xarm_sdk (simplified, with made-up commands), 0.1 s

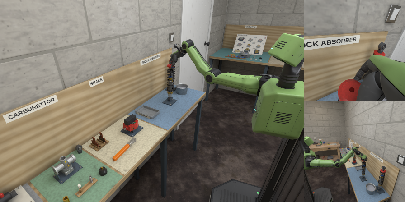R 711 -446 338, 36 20 -91, 50 -86 0, 35, tips 16 11 124, 16 78 125, 6 45 63, -10 43 56. Base. Camera 304 873 768, 36 -80 -48, -92 -39 -3
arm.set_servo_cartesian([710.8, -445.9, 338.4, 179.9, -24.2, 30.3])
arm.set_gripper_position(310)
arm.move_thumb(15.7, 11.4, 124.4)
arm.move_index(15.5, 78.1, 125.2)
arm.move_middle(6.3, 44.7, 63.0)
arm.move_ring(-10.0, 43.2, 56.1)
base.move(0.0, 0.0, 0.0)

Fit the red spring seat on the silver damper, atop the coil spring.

arm.set_servo_cartesian([710.1, -444.8, 322.1, 179.9, -24.2, 29.0])
arm.set_gripper_position(178)
arm.move_thumb(17.0, 27.2, 122.5)
arm.move_index(16.7, 63.2, 123.3)
arm.move_middle(6.3, 44.7, 62.9)
arm.move_ring(-10.0, 43.3, 56.1)
